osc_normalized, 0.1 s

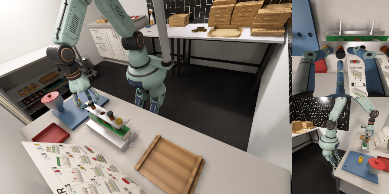R 448 77 993, 0 0 -100, 50 87 0, 41, tips 0 -29 147, 25 14 146, -24 14 146. Base. Camera 633 653 1397, -54 -53 -65, -58 79 -17

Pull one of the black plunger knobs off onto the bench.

[0.000, 0.000, 0.000, 0.000, 0.000, 0.000, 0.41, 0.000, 0.000, 0.000, 0.000, 0.000, 0.000, 0.000, 0.000, 0.000, 0.000, 0.000, 0.000]
